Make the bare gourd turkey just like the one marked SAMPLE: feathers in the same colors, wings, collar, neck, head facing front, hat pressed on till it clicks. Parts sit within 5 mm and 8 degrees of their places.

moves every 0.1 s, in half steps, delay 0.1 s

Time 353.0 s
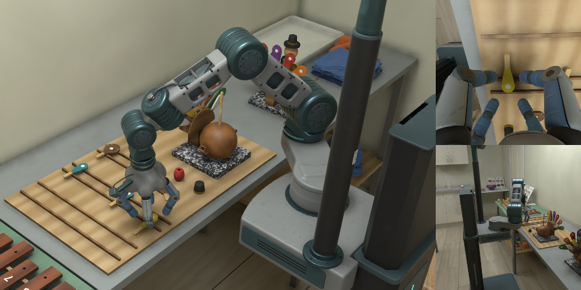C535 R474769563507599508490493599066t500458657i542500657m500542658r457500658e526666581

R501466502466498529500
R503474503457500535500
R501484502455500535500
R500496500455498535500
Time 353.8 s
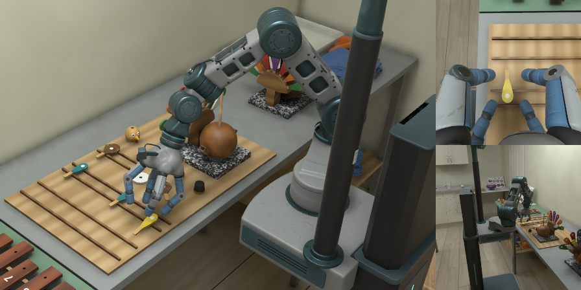C535 R473767562468586461483535592069t500456657i544500657m500544658r456500658e544662597

hold
hold
hold
R502518499501498502500t500504500i495500500m500495500r505500500
R502534499
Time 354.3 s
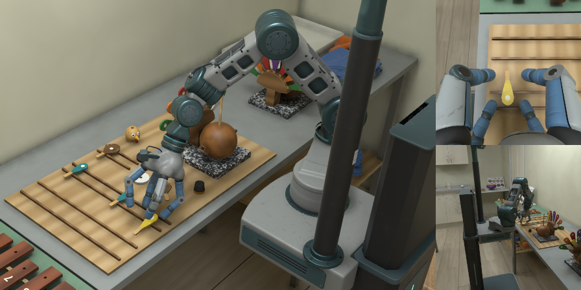C535 R473768562468586460483537591069t500456657i544500657m500544658r456500658e543663598

R502534499500498500500t500504500m500495500r505500500
R500524500t500504500i496500500m500495500r505500500
R500512500t500504500i496500500m500495500r505500500
R500504500500502500500t500504500i496500500m500495500r505500500
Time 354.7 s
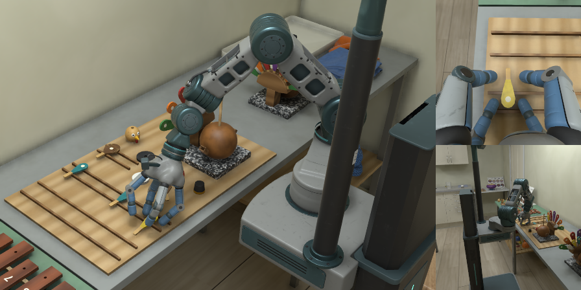C535 R473774561468586459481536591058t500461657i539500657m500538658r462500657e541666598

Rt500504500i496500500m500495500r505500500
Rt500504500i496500500m500495500r505500500
Rt500504500i496500500m500495500r505500500
Rt500504500i496500500m500495500r505500500
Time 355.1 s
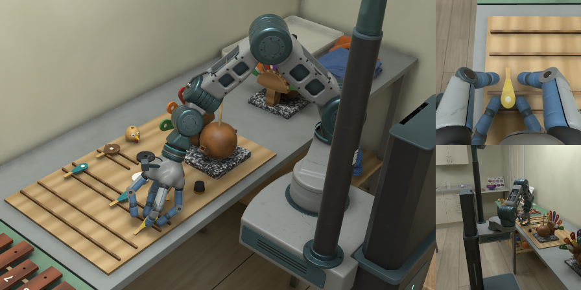C535 R473775561468586460482536591047t500466657i534500657m500532658r468500657e540666597

Rt500504500i496500500m500495500r505500500
Rt500504501i496500501m500500499r499500500
Rt500504500i496500500m500501499
Rt500504500i495500500r499500499
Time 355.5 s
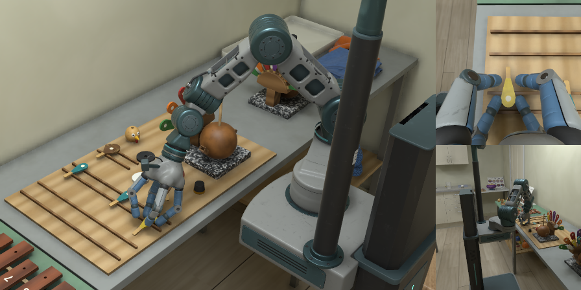C535 R473775561468586460482536591040t500472658i529500658m500531657r469500658e541666597

Rt500505500i495500500
Rt500505500i495500500
Rt500505500i495500500
Rt500505500i495500500
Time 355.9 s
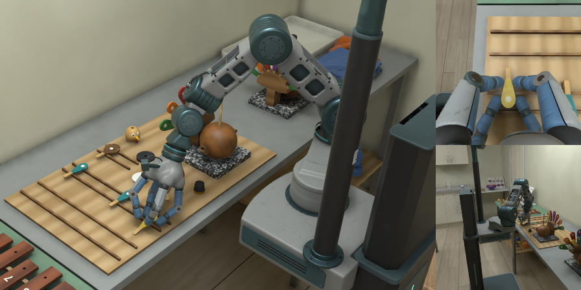C535 R473775561468586460482536591035t500478657i523500657m500532657r469500657e541666597

Rt500505500i495500500m500501500
Rt500505500i495500500
Rt500505500i495500500
Rt500505500i495500500
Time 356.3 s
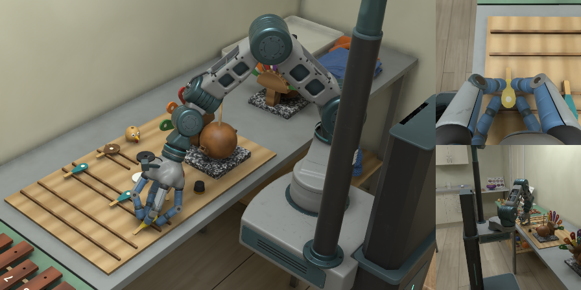C535 R473775561468586460482536591030t500484657i518500658m500532657r469500657e541666597

Rt500505500i495500500
Rt500505500i495500500
Rt500505500i495500500
Rt500505500i495500500
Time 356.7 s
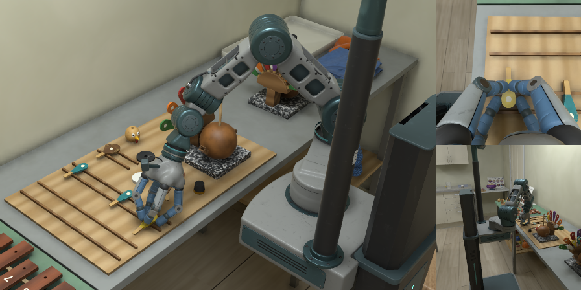C535 R473775561468586460482536591025t500489658i513500658m500532657r469500657e541666597

Rt500505499i494500499
Rt500505499i493500499
Rt500505498i493500497m500495499r505500499
Rt500504499i494500498m500496500r504500500
Ri494500498m500496500r504500500
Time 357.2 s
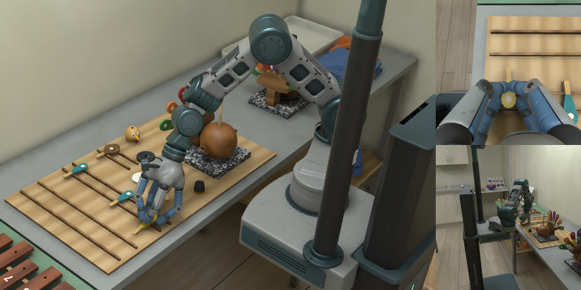C535 R473775561468586460482536591022t500491659i511500659m500531657r470500657e541666597

Rt500505497i493500496m500498499r502500499
Ri491500495m500497498r503500498
Ri492500495
Rm500497499r503500499
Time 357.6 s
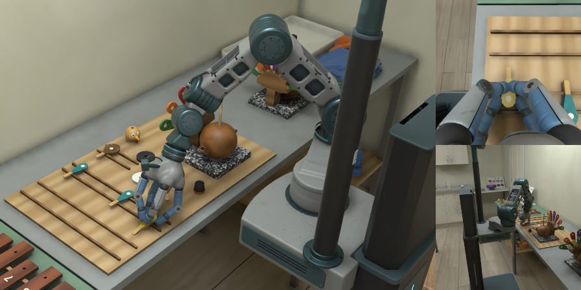C535 R473775561468586460482536591020t500491658i511500659m500530657r471500657e541666597

Ri493500496
hold
Rt500504497
Ri493500496
Rt500503498
R500496500i494500497
R501474502t500503498
R501450504501498502500e532478501
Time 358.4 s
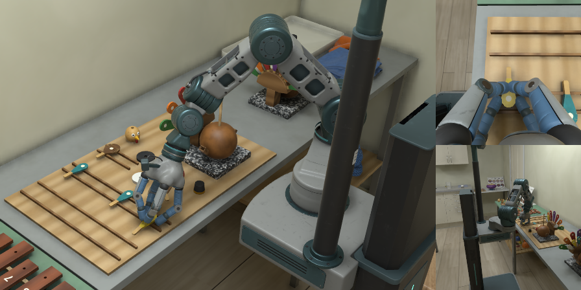C535 R473773561468586460482536591021t500491658i511500658m500531657r471500657e542665598

R506422511505494509500t500503498i495500497e558462500
R513404519512488515500e574452499
R523400534521482522500t500503498
R528406547527478528500
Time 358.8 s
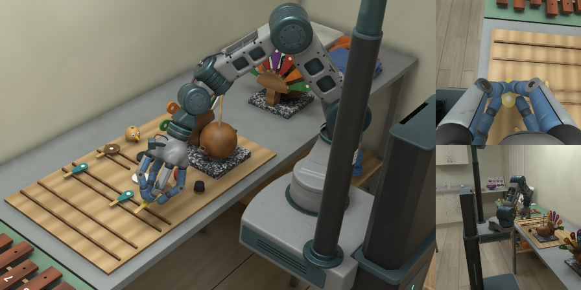C535 R476754566461585464471526592021t500491657i511500658m500531657r471500657e557655597

R533414556531474531500t500502498i495500497
R537422565533474531500
R539430573536474529500t500502499i496500497
R543436576539474531500
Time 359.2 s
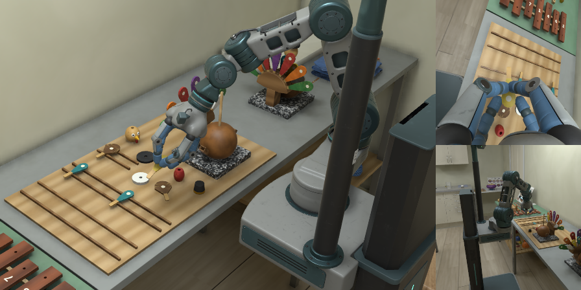C535 R482739578449582474454500589021t500490657i511500657m500530657r471500657e573649597

R544442580543474529500
R545446582544476527500i496500498
R545450584545478524500t500502499
R544454586544478522500
